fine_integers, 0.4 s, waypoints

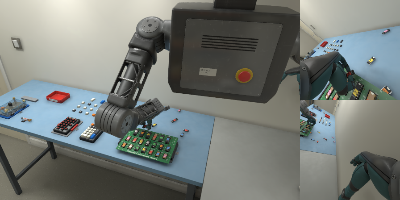R 352 -382 308, 1 0 -100, 64 77 0, 96, tips 15 -12 123, 21 106 124, 4 106 125, -13 107 122. L 200 313 46, 0 -1 -100, -64 -77 1, 4, tips 18 -32 107, 19 -59 108, 7 -44 66, -10 -42 59. Base. Camera -721 81 803, 83 19 -52, 23 -97 1
35223,-38190,30769,10723,29418,-18,9600,1494,-1203,12306,2111,10564,12424,395,10632,12533,-1254,10668,12163,19958,31338,4636,29439,-10719,-10,417,1813,-3249,10652,1863,-5927,10835,675,-4405,6614,-1002,-4162,5879,0,0,0

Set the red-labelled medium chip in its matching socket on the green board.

35248,-38160,30764,10719,29414,-21,9600,1492,-1200,12307,2112,10562,12425,393,10631,12533,-1256,10666,12164,11898,34710,3712,31341,-2615,-25,0,1838,-3515,10516,1913,-5568,10683,673,-4406,6604,-1000,-4165,5870,0,3,1
